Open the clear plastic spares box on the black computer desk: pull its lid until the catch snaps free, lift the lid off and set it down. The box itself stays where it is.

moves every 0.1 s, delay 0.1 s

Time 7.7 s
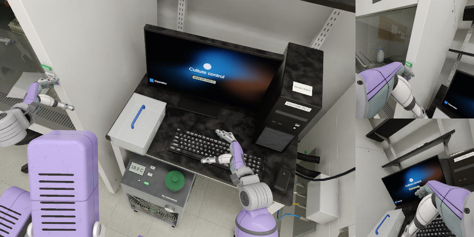C555 R537685347429550551548481586096t515488623i521606624m504606625r487607622e560717246 L413658377555562556557520421096t515512623i521394624m504394625r487393622e332657310

hold
R500501500 L500501500
Re499499498 Le499497501
R500501500e497497497 Le498494501
Re496495496 L500501501e497490501
Re495495496 Le497489501
Re494494495 Le497487501
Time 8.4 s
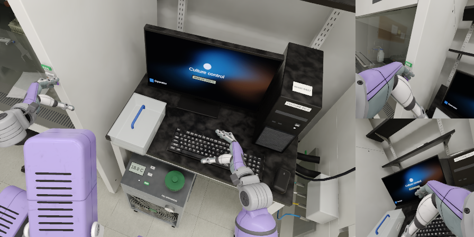C555 R537685347429550551548481586096t515488623i521606624m504606625r487607622e559716245 L412658378555562556557520421096t515512623i521394624m504394625r487393622e331654310

Re494494495 Le497487501
R500500500e494493495 L500500500e497486500
R500500500e495494496 L500500499e498488500
Re497495498 Le499492500
L500500500
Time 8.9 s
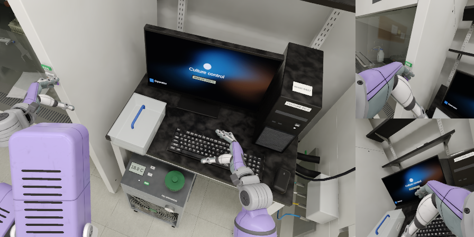C555 R537685347429549551548481586096t515488623i521606624m504606625r487607622e556713243 L413658378555562556557520421096t515512623i521394624m504394625r487393622e329648311

hold
hold
hold
hold
hold
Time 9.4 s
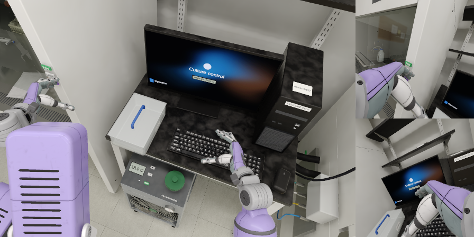C555 R537685347429550551548481586096t515488623i521606624m504606625r487607622e556712242 L413658378555562556557520421096t515512623i521394624m504394625r487393622e329647311

hold
Ri501500500r500487501
Ri502500500m501500500r500460494
Rm502500500r502438468
Ri502500500m502500500r503447450
Rr503474451
Rr501495472
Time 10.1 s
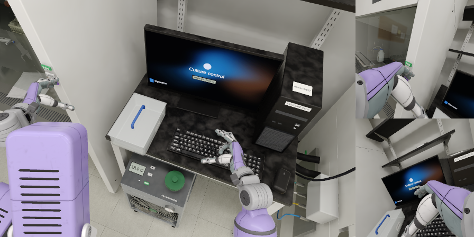C555 R537685347429550551548481586096t515488623i523605624m506606625r490541584e556712242 L413658378555562556557520421096t515512623i521394624m504394625r487393622e329647311

Rr500501490
hold
Rr500500499 Le500496497
Le501491492
Le502488489
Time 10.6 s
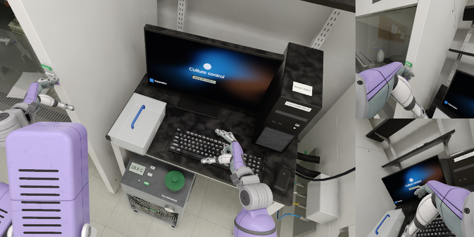C555 R537685347429550551548481586096t515488623i524605624m506606625r490541566e556712242 L412658378555562556557520421096t515512623i521394624m504394625r487393622e329647310

R497503502496500508500t500505501i500492501m500494500 L500504501496501498500
R491506507490501522500t500511501m500489500 L500510503490504494500
R486510510485502532500t500511501i500493501m500488500 L499517505486505491500
R485511511483503536500t500506500i500495500m500495500 L499520505484506490500
R485511510482503536500i500499500 L500522503484507490500
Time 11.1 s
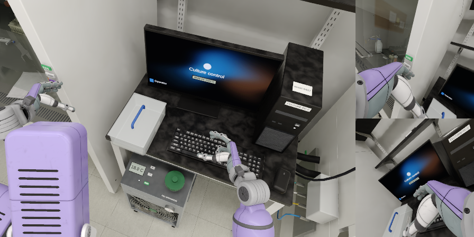C555 R533687350417531546551512585083t515498624i524597626m506595625r490540566e556713244 L413663378563564543554503416096t515512623i521394624m504394625r487393622e328648309

R486511510481503535500t500511501i500493500m500495500r500500499 L502524500485507490500
R485511511480502535500t500501500i500499500m500498500r500499500 L502526498486507490500e492530506
R485512511479503534500t500508501i500497500m500496500r500500499 L503527497487506490500e493531506
R485512510478503533500t500496500i500501500m500501500r500500501 L504527497489506490500e495534507
R485511510477503533500 L506527496489506490500
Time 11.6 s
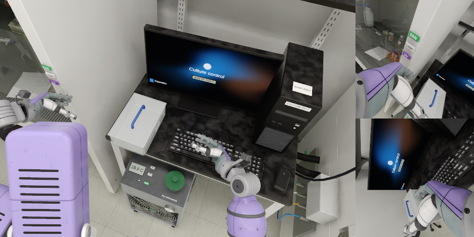C555 R525692356412491546529567568073t515504625i524592626m506592625r490540565e554716249 L415676377579559518541472413096t515512623i521394624m504394625r487393622e324663313

R485511510477503533500 L506527497491505491500
R485511510476503532500 L506527499492504492500
R485511510474502532500 L506528502493503492500
R485510510474502531500 L506528504495502493500
R484511510473503530500 L507528505496502494500
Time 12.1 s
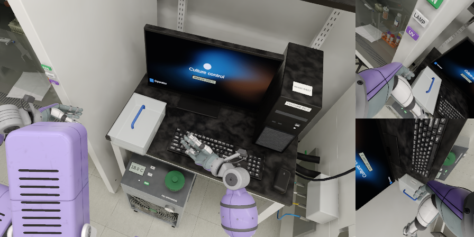C555 R517697361428466560482594530077t515501625i524593626m506593625r490540566e553719255 L418690376588547503528453416096t515512623i521394624m504394625r487393622e323683317

R484510509473502529500 L507526506497501494500
R484510508472502529500 L507526506498500495500
R484510508471502528500 L507526506499499495500
R484509508471501527500 L508526506500499496500e502514498
R483509507470501527500 L508527505500498497500
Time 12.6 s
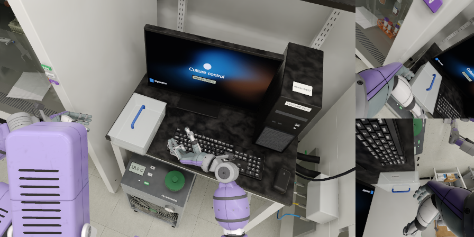C555 R510702367448470580436576487077t515501625i524593626m506593625r490540566e551721261 L422703379592538501522447418096t515512623i521394624m504394625r487393622e325697318

R484509506470501526500 L508525504500497497500
R484509506469501525500 L509525504500497497500
R484508506469501524500 L509526504501497498500
R483507506468501524500 L508526505503496498500
R483507505468500524500 L508526505504494498500
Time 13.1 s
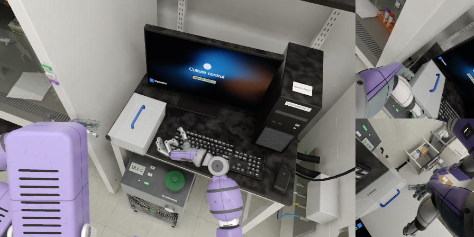C555 R501708371458497591411523460077t515501625i524593626m506593625r490540566e550721267 L427717382594534506524447418096t515512623i521394624m504394625r487393622e327706317

R484507505467500524500 L508526506506493499500
R485507505467500523500 L507525507508492500500
R485506505466500522500 L507525507509491500500
R484505504466500522500 L508525505511490500500
R484505504466501521500 L509524502513488502500
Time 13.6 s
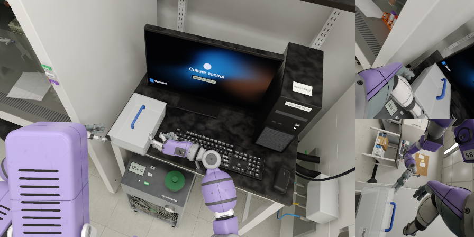C555 R493712373453532582414461466077t515501625i524593626m506593625r490540566e548720273 L431730386593530523534458416096t515512623i521394624m504394625r487393622e334724313

R485506504466501521500 L510521497513487503500
R486506505466501521500 L510515493513486504500
R487505505468500520500 L508509490511485504500e536535473
R488504505472500517500 L506503490509486504500
R491503503478501513500 L504499492507489503500
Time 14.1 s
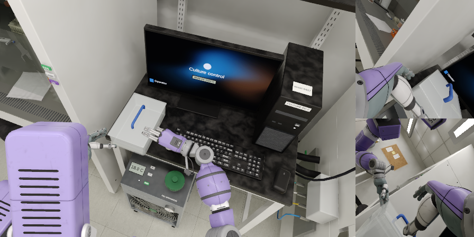C555 R484716375437554555437422503077t515501625i524593626m506593625r490540566e547719279 L435738384582528550556479420096t515512623i521394624m504394625r487393622e351746300

R493503502484501509500 L502499494504492502500
R496501501491500505500 L501499496502495501500
hold
hold
hold
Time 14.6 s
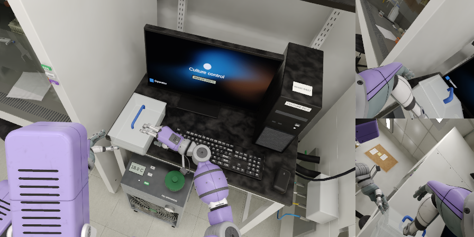C555 R482717375430556544446418520077t515501625i524593626m506593625r490540566e546718281 L436738382576527560565484425096t515512623i521394624m504394625r487393622e360752294

R495512502 L506502504
R489524504 L512504508
R487530504 L514505509
R489525504 L512503508
R488521503 L511503507
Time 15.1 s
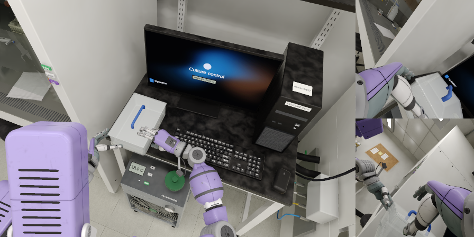C555 R478726376430556544446418520077t515501625i524593626m506593625r490540566e543722282 L440740385576527560564484425096t515512623i521394624m504394625r487393622e365754296

R489514504 L510502506e509502508
R492508503 L509502505e506501507
R494502502 L507501504
R495500502 L506500502
R495500502 L506499500
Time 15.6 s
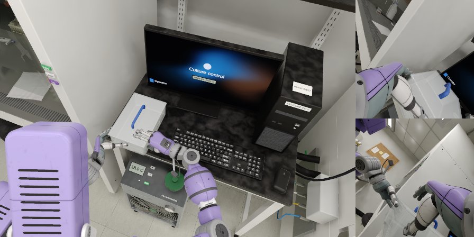C555 R473731378430556544446418520077t515501625i524593626m506593625r490540566e539725284 L445740387576527560564484425096t515512623i521394624m504394625r487393622e369755299

R495500503 L506500499
R494500503 L506500499
R494500503t500501500 L506500498
R494501502 L507501498500500500500
R495501499t501504500 L507501498500498500500i500504502m500505501
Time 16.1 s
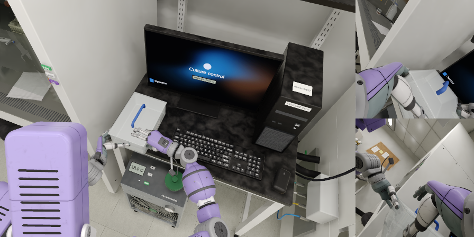C555 R471731379431557545446419520081t514497624i524593626m506593625r490540566e539725285 L447740387575527560565485426096t515512623i521390623m504389624r487391621e372756300

R495501497500500501500t501506500 L507500499500496499500i500506502m500506501r500503501
L507500500500497499500i500507503m500508502r500504501
Rt504507501 Li500508503m500508502
R495502499t506508501 L504499499498500498500m500509502r500505501
Rt507508501 L504498499497500497500t502497501i500509503m500509502
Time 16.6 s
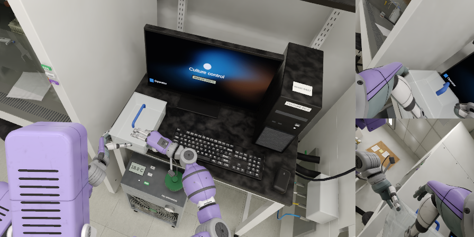C555 R471731378432558545445419521081t511497623i524593626m506593625r490540566e539725285 L448740387572527564569485429096t514515622i521391623m504390625r487391621e376757299

R495503499t508509501 L504497500496500496500t503496502i499509503m500510502r500505502
R495504500t509509501 L504497500495500495500i499509503m500510502
R495504500t509509501 L504496500495500494500t506495502i499509503m500511502
R494504500 L504496500495501494500t508494503i499509503r500506502
R494504499t509508502 L504496500494501494500t510493503i499510503m499512502r500507502
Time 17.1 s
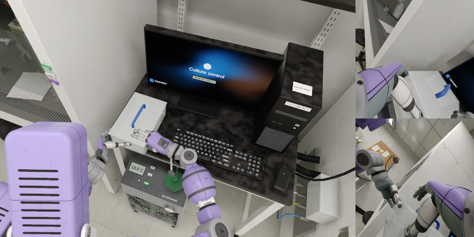C555 R471732378432558545445419521078t513500624i524593626m506593625r490540566e539725284 L447739388573527563568476431096t510516621i521393624m505390625r488391621e378757299

R494505499 L504496500494501495500t511492503m499513501r500508502e505500507
R494505500t509508502 L505496499495500494500t513492504e505500507
R494505500t509507501 L505495499495500494500t516491504m499514502r499509502e506500505
Rt509506501 L505495500495500494500t519490504r499510502
L506496500495501494500t520490504i498509503m498515502
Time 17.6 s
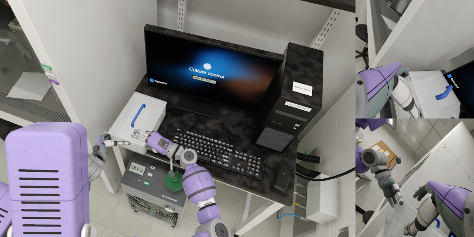C555 R471732378432558545445419521076t514501624i524593626m506593625r490540566e539725284 L446738388575527561566469432096t507515621i522394624m505391625r488390621e378757302

R493505500t509506501 L506498500495500495500t516489504r499511503
L506498498496501496500t502499500m499515501r500511503
Rt506505501 Lt499502500
L506499497498502497500t498505499i500506502r500512503
Rt505505501 Lt495505499i500505502
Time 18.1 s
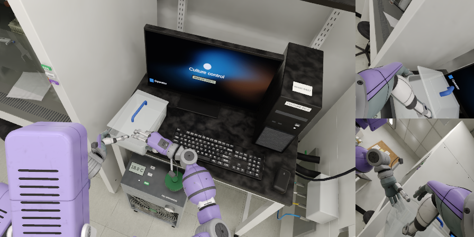C555 R472733378432558545444420521077t517501624i524593626m506593625r490540566e539725284 L446737389575527560566464434096t524507625i520397625m504393625r487391621e379757303

Lt495505498i500504501r500512503
Rt504506501 L507499497t495504499i500503501m500514502r500512503
Rt504506501 Lt494503499r500513503
Rt503506501 Lt495502499i500502501
Lt496501499
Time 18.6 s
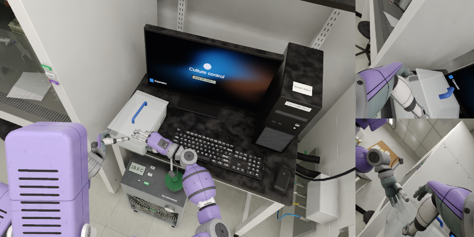C555 R471733378432558545444420521078t517500624i524593626m506593625r490540566e539725284 L446737389575527560566463434096t516513623i521397625m504393625r487392621e379757303

Rt503506501 Li500501500
Rt502505501 Lt500499501r500514503
R497503500t499502500i500495500m500494500 L504500497t501499501i501500500m499514502
R502502498t499501500i500489500m500488500 L500500497499501499500i501499500
R509500496500500501500t499501500i500489500m500488500 L497500497500500499500t501500500i501497499
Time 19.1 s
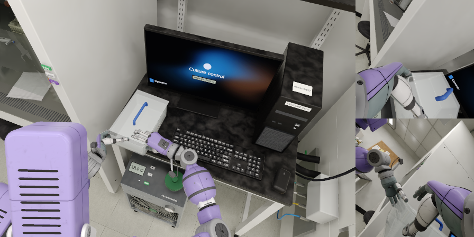C555 R472733378432558544444419521076t516499624i524590626m506590625r490540566e539725284 L446737389575527560566463434096t514512623i521399626m504396626r487395622e379757303

R515498495i500489500m500488500 L495500498500500500500i500495498m500509500
R517492495500500500500i500496500m500495500 L494500497500500500500m500503500r501504501
R516485495500501498500i500495500m500496500 L494500495m501494499r500493499
R510475497499501495500t500511500i500497499m500497499r500500499 L495500492m501489499r500489498
R505467501498502493500t501531498i499487498m500488497r500500497 L496500491m501489499r500490498
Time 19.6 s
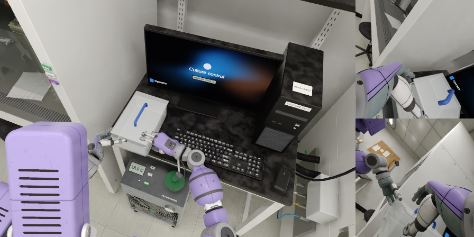C555 R479728375434560545443421522062t515500624i524578626m506577625r490540566e543722281 L443737387575527560566463434096t515512623i521398626m504403626r488401624e377757301

R500466511498502491500t500505500i500499500m500499500r500499500 L496500491r500494498e493500494
R495471525497502489500t500502500m500502501r500500501 L495500491e492499494
R490480536497502489500t499497501 L494499491
R487488542498502490500t500504500 L492497493
R487494543498503491500 L490494496
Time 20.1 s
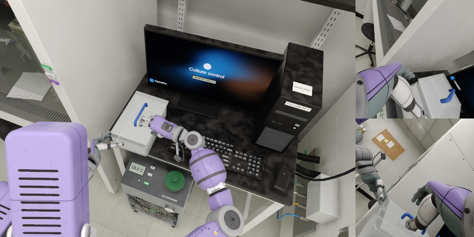C555 R477715386447573544431433527046t515514625i524576625m506575625r490540566e546706290 L440736382575527560566463434096t515512623i521398626m504394626r487393621e374757297

R487496543498503491500 L490493500
R487496544498502491500 L490491503
R486496544498502491500 L489491504
R490497532498502493500 L491494503
R495499515 L496497501
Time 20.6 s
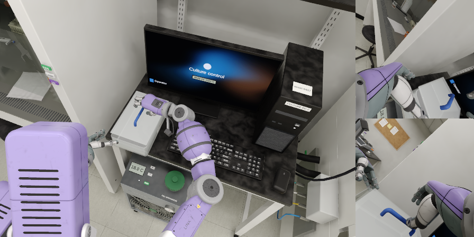C555 R471713409460582542422446532043t515518625i524576625m506576625r490540566e530695311 L435732383575527560566463434096t515512623i521398626m504394626r487393621e370755298

hold
hold
hold
hold
hold
